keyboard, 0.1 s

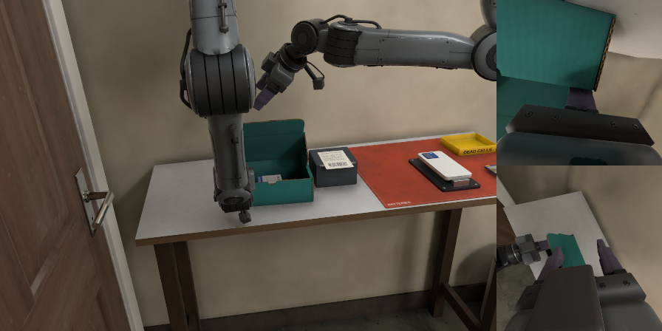R 10 274 993, -57 70 43, 20 -38 90, 66. L -69 475 975, -5 18 98, -100 1 -5, 2. Base. Camera 565, -3 43 90, 100 7 0

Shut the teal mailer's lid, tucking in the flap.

R> f12 w7 i2 q4 L> x2
